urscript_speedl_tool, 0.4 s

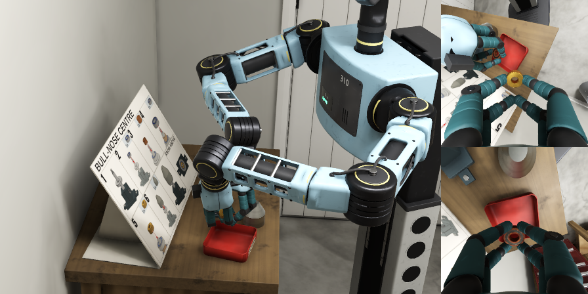R 45 1022 1379, -8 99 -15, 86 0 -50, 6, tips 20 -11 130, 19 12 131, -19 11 130, -19 -12 131. L 7 937 1274, 3 91 40, 21 39 -90, 18, tips 18 18 130, 19 -17 131, -19 -5 126, -19 6 127. Base. Camera 1108, 1 52 86, 100 -2 0

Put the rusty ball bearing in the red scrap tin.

speedl(in_tool([-0.019, -0.002, 0.069, 0.00, 0.00, 0.00]), a=5) # right
rq_move(255) # right
set_thumb([0.000, 0.000, 0.000]) # right
set_index([0.000, 0.000, 0.000]) # right
set_middle([0.000, 0.000, 0.000]) # right
set_ring([0.000, 0.000, 0.000]) # right
speedl(in_tool([0.000, 0.000, 0.000, 0.00, 0.00, 0.00]), a=5) # left
rq_move(246) # left
set_thumb([0.000, 0.000, 0.000]) # left
set_index([0.000, 0.000, 0.000]) # left
set_middle([0.000, 0.000, 0.000]) # left
set_ring([0.000, 0.000, 0.000]) # left
set_base([0.000, 0.000, 0.000])
